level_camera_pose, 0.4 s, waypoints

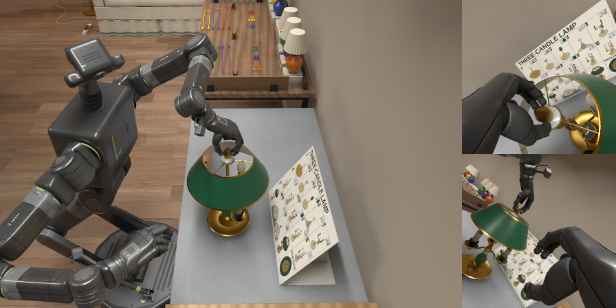R -193 857 555, 43 76 48, 51 -65 57, 49, tips 15 15 124, 24 79 125, 6 78 125, -10 40 66, -22 39 60. L -14 823 885, 1 100 0, -99 1 -14, 27, tips 15 -26 124, 24 -67 125, 6 -68 125, -10 -41 63, -22 -41 56. Base. Camera 1197, 0 69 73, 100 0 0
R452714389543576548551435557049t500500500i500500500m500500500r500500500l500500500 L496706471501600500401501486027t500500500i500500500m500500500r500500500l500500500 B500500500

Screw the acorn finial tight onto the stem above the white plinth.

L496706471500600500401500488007t500494500i500504500m500505500r500501504l501502503
